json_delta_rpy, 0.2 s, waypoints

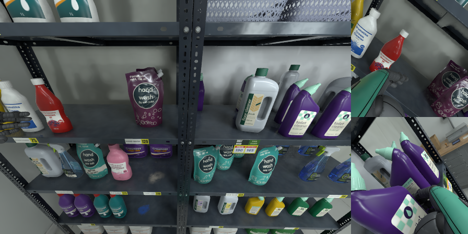R 509 -803 76, 97 -2 -24, -2 -100 -1, 83, tips 16 -4 124, 21 94 126, 4 94 125, -13 94 121, -28 91 108. L 328 391 152, 56 -79 -26, -82 -58 0, 96, tips 15 17 120, 21 -109 123, 4 -112 123, -13 -112 119, -28 -109 99. Base. Camera 93 1 299, 89 1 -46, 1 -100 0

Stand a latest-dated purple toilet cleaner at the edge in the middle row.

{"right": {"position": {"x": -3.9, "y": -0.1, "z": 0.7}, "rotation": {"roll": 0.2, "pitch": 0.0, "yaw": 0.0}, "grip": 0.88, "thumb": {"thumb_x": 1.0, "thumb_y": 0.0, "thumb_z": 0.0}, "index": {"index_x": 0.0, "index_y": 1.1, "index_z": 0.2}, "middle": {"middle_x": 0.0, "middle_y": 3.0, "middle_z": 0.0}, "ring": {"ring_x": 0.0, "ring_y": 3.0, "ring_z": 0.0}, "little": {"little_x": 0.0, "little_y": 3.0, "little_z": -1.0}}, "left": {"position": {"x": -0.3, "y": -0.2, "z": 0.2}, "thumb": {"thumb_x": 0.2, "thumb_y": 0.8, "thumb_z": -0.3}, "index": {"index_x": 0.4, "index_y": -1.2, "index_z": -1.9}, "ring": {"ring_x": 0.1, "ring_y": 0.7, "ring_z": 0.1}, "little": {"little_x": 0.1, "little_y": -0.1, "little_z": 0.3}}, "base": {"forward": 0.0, "left": -0.1, "turn_left": 0.0}}
